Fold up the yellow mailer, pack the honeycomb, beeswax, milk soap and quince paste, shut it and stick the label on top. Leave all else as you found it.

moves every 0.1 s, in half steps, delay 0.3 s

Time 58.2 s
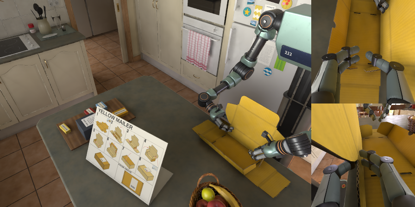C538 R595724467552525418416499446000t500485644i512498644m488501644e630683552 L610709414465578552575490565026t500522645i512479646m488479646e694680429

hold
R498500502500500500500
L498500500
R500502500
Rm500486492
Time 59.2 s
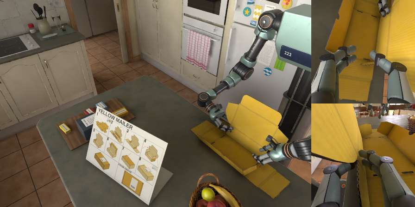C538 R595724467552525418416499446000t500485644i512498644m488503644e630683552 L612709412465576554568481571029t500524645i512477647m488478646e696680425

R505510503i500491494m500483491 L550502433540446461500
L546502432540446461500
L546502434539446461500
Ri500492496 L546500436539446461500
L546502436536446462500
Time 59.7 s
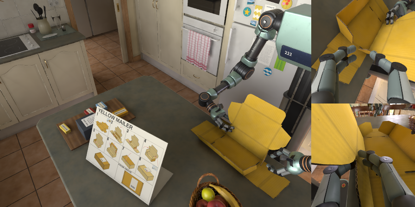C538 R596725468552525418416499446000t500485644i512496643m488504645e631684553 L625708395463569563517439577029t500524645i512477647m488478646e707675410

L542512443533452466500
L533526456528460471500
L520542471516476483500
L511554486505492495500
L506564493
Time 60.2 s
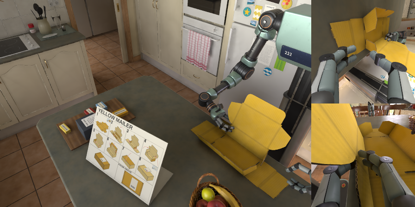C538 R596725468552525418416499446000t500485644i512497643m488504645e631684553 L635712380455562565466421552029t500524645i512477647m488478646e715669400

L503564496
L502542500
hold
hold
hold
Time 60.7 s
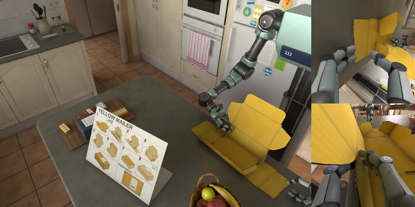C538 R596725468552525418416499446000t500485644i512497643m488504645e631684553 L636726378455561565465421550029t500524645i512477647m488478646e710670401

hold
hold
L498498502
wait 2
Ri500493496m500482490
hold
